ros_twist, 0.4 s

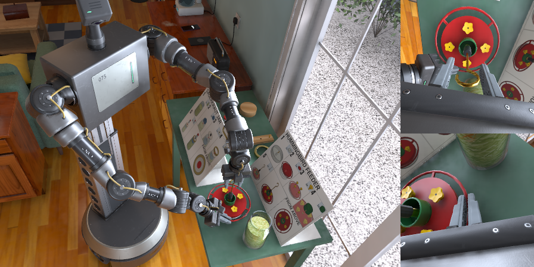R 683 41 37, 59 45 -68, 49 -86 -14, 5. L 634 125 168, 0 0 -100, 70 72 0, 47. Camera 941 -637 1324, -37 57 -73, 80 59 6

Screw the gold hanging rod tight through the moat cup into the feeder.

right_twist: {linear: {x: 0.000, y: 0.000, z: 0.000}, angular: {x: 0.00, y: 0.00, z: 0.00}}
right_gripper: {position: 0.000}
left_twist: {linear: {x: 0.001, y: 0.001, z: -0.002}, angular: {x: 0.01, y: 0.00, z: 2.22}}
left_gripper: {position: 0.047}
